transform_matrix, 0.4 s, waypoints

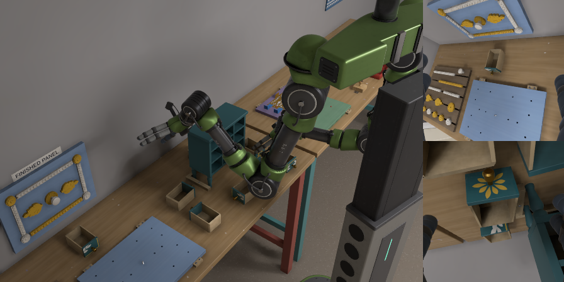R 544 -67 93, 56 19 -81, -18 98 10, 120, tips 0 -69 146, 12 68 147, -12 68 147. L 490 513 411, 44 69 -58, 37 -73 -58, 126, tips 0 75 145, 12 -74 147, -12 -74 147. Base. Camera -674 1073 1375, 65 -45 -61, -58 -81 -2
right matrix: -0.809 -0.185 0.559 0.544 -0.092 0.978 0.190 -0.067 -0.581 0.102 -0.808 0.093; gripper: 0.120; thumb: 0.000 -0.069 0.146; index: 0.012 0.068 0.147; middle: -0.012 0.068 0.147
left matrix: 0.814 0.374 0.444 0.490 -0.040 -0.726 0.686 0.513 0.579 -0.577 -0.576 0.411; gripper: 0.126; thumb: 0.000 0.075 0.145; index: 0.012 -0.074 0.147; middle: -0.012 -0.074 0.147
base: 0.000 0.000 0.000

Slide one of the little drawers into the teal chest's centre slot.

right matrix: -0.849 -0.192 0.493 0.570 -0.164 0.981 0.100 -0.058 -0.503 0.004 -0.865 0.060; gripper: 0.097; thumb: 0.000 -0.059 0.146; index: 0.012 0.059 0.147; middle: -0.012 0.059 0.147
left matrix: 0.814 0.374 0.444 0.490 -0.041 -0.726 0.686 0.513 0.579 -0.577 -0.576 0.411
